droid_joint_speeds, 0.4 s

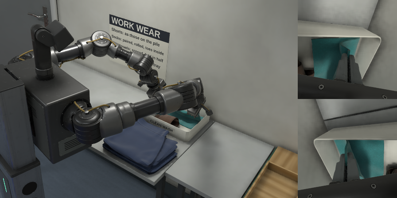R joints 97 18 -123 61 -36 9 39, 770 -188 820, 46 24 -86, -84 -18 -50, 3. L joints 100 -5 -123 63 -52 -6 82, 719 20 827, 52 -3 -86, 85 18 50, 3. Torso joints 625. Base. Camera -449 -1092 1847, 58 61 -54, 74 -67 5

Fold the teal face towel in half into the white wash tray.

[-0.04, 0.13, 0.02, 0.23, 0.09, -0.20, 0.00, 1.00, -0.03, -0.01, -0.06, 0.22, 0.03, -0.20, 0.19, 1.00, 0.001, 0.000, 0.000, 0.000]
